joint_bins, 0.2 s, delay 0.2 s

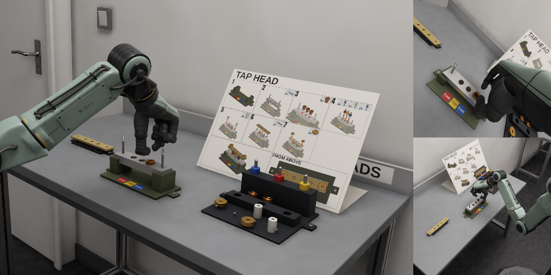R joints 14 10 114 18 -91 -26, 591 -45 87, 1 0 -100, 95 30 1, 11, tips 23 34 129, 24 74 131, 8 54 76, -13 52 68. Torso joints 676. Camera -70 -858 453, 69 66 -29, 71 -71 6

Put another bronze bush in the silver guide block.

126 131 131 111 127 152 51 128 128 128 128 129 128 128 127 132 128 127 131 128
